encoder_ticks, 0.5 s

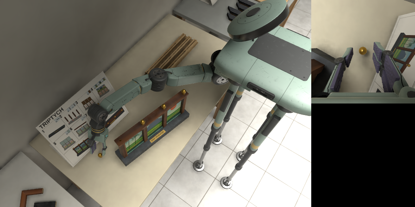R joints -47 99 -85 36 -80 81 -23, 492 715 71, -11 35 -93, 96 29 0, 46. Torso joints 608. Base. Camera -50 962 1360, 31 -42 -85, -80 -59 0
1516,3173,1082,2460,1135,2967,1785,46,608,0,0,2048

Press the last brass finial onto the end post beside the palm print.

1524,3158,1075,2481,1127,2949,1793,46,608,0,0,2048
